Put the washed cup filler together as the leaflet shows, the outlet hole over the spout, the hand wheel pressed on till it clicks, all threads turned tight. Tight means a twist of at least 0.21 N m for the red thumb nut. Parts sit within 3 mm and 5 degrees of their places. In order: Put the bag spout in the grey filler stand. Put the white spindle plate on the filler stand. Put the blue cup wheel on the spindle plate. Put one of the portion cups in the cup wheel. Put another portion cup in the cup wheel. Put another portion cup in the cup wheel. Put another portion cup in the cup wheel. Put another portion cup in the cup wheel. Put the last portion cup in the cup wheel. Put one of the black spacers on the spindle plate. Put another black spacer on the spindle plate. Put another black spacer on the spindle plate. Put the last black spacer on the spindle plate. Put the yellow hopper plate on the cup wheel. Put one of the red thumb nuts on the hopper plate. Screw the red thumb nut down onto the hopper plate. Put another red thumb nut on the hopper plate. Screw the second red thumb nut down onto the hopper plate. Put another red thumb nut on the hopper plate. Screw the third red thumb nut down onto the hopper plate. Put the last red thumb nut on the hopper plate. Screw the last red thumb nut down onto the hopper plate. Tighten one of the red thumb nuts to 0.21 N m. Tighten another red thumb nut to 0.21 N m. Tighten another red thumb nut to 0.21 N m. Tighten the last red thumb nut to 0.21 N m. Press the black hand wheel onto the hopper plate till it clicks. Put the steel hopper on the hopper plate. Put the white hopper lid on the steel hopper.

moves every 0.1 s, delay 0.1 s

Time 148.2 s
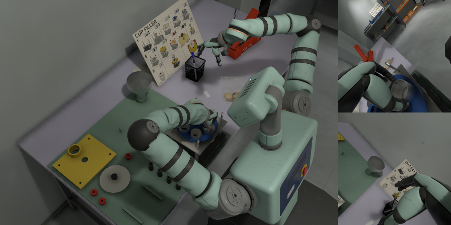C551 R538725500500600499422500563081t513490603i518589604m503590605e628691504 L537768447500600500437500422026t513488605i513437605m506463553e480688381

L501503498
L501503498
hold
hold
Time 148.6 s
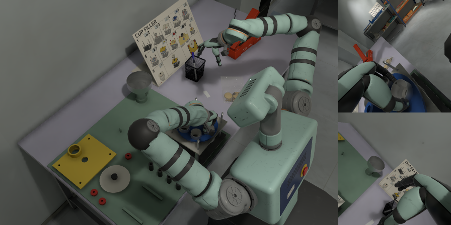C551 R538725500500600499422500563081t513490603i518589604m503590605e628691504 L537769447500600500437500422026t513488605i513437605m506463553e480689382

Lt500491499i501509499
Lt500497500i500503500
Lt500501500i500499500
Lt500501500i500499500
Lt500502500i500498500
Lt500502500i500498500
Lt500506500i500493500m500500501
Lt500504500i500494500m500501505
Lt500501500i500496500m500502506
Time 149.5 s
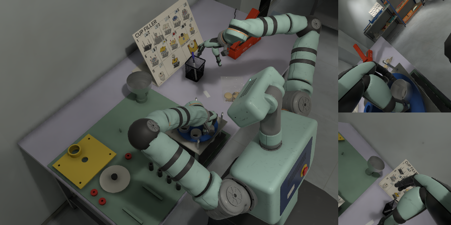C551 R538725500500600499422500563081t513490603i518589604m503590605e628691504 L537770447500600500437500422034t513493605i513431606m506463553e480689382

Lm500501506
Lm500500505
hold
L500497498
